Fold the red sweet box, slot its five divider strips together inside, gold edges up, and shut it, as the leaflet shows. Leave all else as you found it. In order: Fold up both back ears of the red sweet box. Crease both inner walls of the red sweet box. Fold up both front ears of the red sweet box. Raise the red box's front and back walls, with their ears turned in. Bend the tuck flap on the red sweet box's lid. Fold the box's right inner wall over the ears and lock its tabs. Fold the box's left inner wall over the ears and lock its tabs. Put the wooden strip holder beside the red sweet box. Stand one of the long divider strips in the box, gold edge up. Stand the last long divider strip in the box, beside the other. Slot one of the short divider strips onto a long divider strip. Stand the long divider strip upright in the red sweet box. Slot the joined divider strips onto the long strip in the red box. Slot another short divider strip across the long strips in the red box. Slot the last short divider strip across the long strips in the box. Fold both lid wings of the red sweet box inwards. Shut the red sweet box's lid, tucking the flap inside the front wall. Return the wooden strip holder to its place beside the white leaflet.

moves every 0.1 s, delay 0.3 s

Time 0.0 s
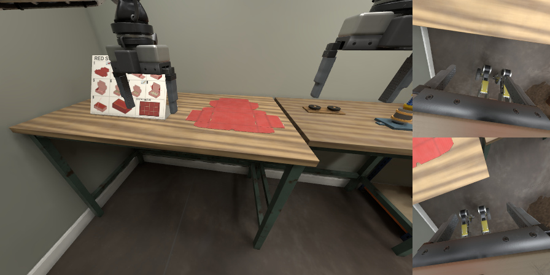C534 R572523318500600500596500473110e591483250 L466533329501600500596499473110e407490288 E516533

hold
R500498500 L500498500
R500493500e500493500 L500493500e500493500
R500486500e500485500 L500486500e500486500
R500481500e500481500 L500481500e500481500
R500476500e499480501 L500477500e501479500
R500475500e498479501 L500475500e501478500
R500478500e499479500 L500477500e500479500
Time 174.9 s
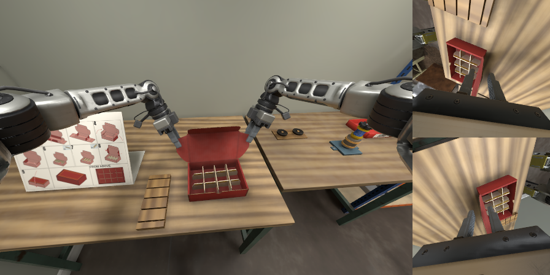C542 R540597352465590475506476403030e589532302 L474597346539590482488525596030e418534294 E494542

hold
hold
hold
L500500500
hold
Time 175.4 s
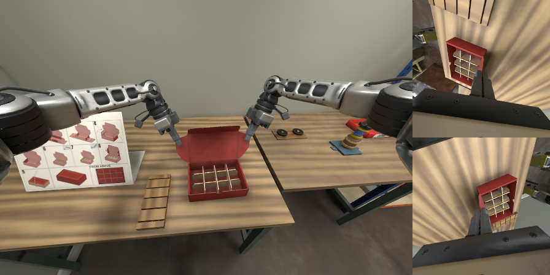C542 R540597352465590475506476403001e589532302 L474597346539590482488525596001e418534294 E494542

hold
R500500498500508498500 L501499498500493502500
R500499496500517496500 L501499496500484504500
R499498494501524494500 L502498493499475506500
R499498493501530493500 L503498492499469508500e488479494
R497498492501534492500e516483488 L505498492499466509500e495473495
R496498491501537491500e510481491 L506498492499464509500
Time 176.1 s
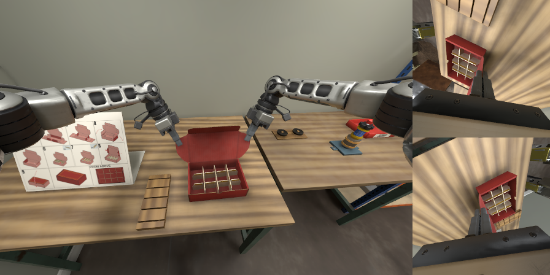C542 R540597351465592481489476404001e594530299 L474597345538592488472524593001e413530292 E494542

R494498492500537491500e503481495 L507499494498463510500
R493499493500536491500 L508498495498463510500
R493499495500533492500 L508499496499467509500
R494499496500526494500 L506499497499474507500
R498500499500509498500 L502500499499491502500
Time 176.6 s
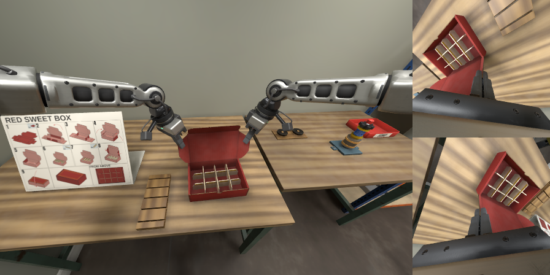C542 R538595346476597503429485431001e599520294 L477595341524597508417516554001e416515291 E494542

R503501502499490502500 L497501501500510498500
R506501505499475506500 L494501503500525494500
R507502506499467509500 L492501505500533492500
R506502507499467509500 L493502505500533491500
R505502506500472507500 L494502505501529493500
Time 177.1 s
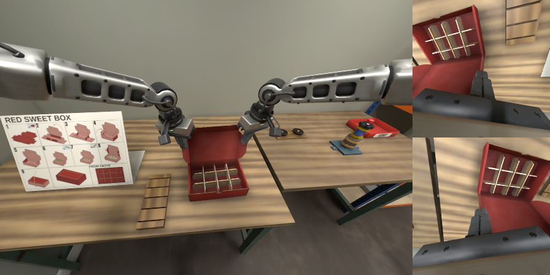C542 R537595346481598507418488443001e598520295 L478595340518598511409512540001e416515291 E494542

R502501504501483504500 L496501503501517496500
hold
L500500500500501500500
hold
hold
